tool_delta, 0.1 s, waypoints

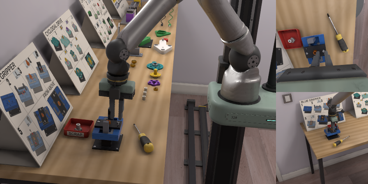R -44 658 1299, 0 100 0, 98 0 -18, 16. Camera 765, 2 40 92, 100 -4 0

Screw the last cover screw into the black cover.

R501506502500500446500
